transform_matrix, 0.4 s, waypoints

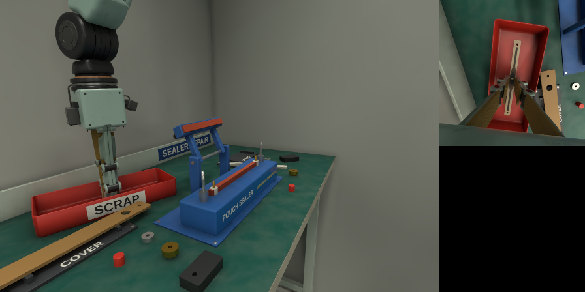R 900 122 27, 0 0 -100, -94 34 0, 17. Camera 404 424 257, 52 -82 -23, -85 -53 -3
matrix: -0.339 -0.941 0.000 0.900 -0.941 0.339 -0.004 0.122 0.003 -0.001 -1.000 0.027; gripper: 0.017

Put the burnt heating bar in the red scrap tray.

matrix: -0.339 -0.941 0.001 0.900 -0.941 0.339 -0.004 0.122 0.003 -0.003 -1.000 0.027; gripper: 0.030
